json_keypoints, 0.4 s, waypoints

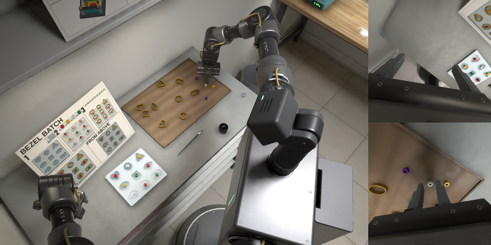R 334 -642 42, 0 0 -100, -97 -24 0, 27. L 603 193 190, 0 0 -100, 0 -100 0, 110. Base. Camera 223 358 1267, 11 -51 -86, -96 -27 4
{"right": {"points": [334.3, -642.5, 161.9, 357.0, -636.7, 41.9, 311.6, -648.0, 41.9]}, "left": {"points": [602.7, 192.6, 310.5, 602.6, 127.6, 190.5, 602.6, 257.6, 190.4]}, "base": [0.0, 0.0, 0.000]}

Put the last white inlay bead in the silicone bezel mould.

{"right": {"points": [332.8, -637.0, 149.9, 355.4, -630.9, 29.9, 309.9, -642.2, 29.9]}, "left": {"points": [602.9, 193.7, 309.7, 602.8, 128.7, 189.8, 602.9, 258.7, 189.7]}, "base": [0.1, 0.0, 0.000]}
